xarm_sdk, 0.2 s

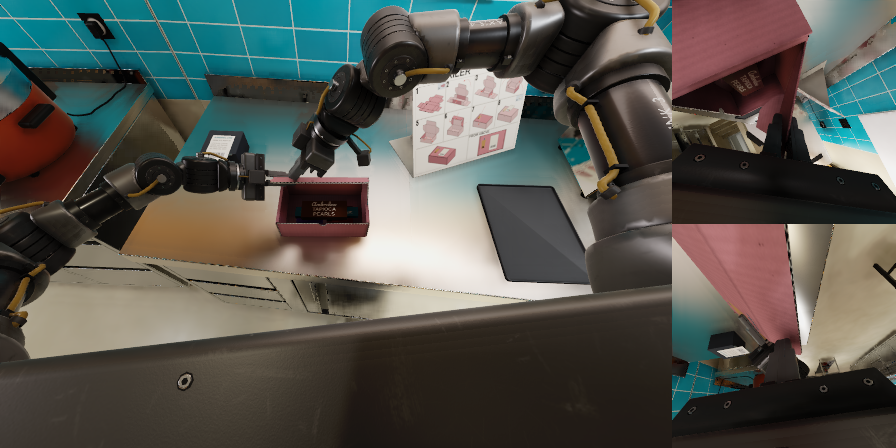R 486 42 247, 6 57 -82, -99 11 0, 0. L 554 65 149, 18 -90 -40, 77 -13 62, 8. Base. Camera 116 -7 652, 50 -5 -86, -11 -99 0
right.set_servo_cartesian([486.1, 42.0, 247.2, 179.8, 34.9, -96.3])
right.set_gripper_position(0)
left.set_servo_cartesian([554.1, 65.0, 149.4, 122.9, 42.3, 34.6])
left.set_gripper_position(62)
base.move(0.0, 0.0, 0.0)

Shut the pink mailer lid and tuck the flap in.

right.set_servo_cartesian([466.1, 42.2, 215.1, 186.3, 35.1, -94.1])
left.set_servo_cartesian([555.5, 65.2, 148.5, 123.2, 42.5, 35.1])
left.set_gripper_position(1)
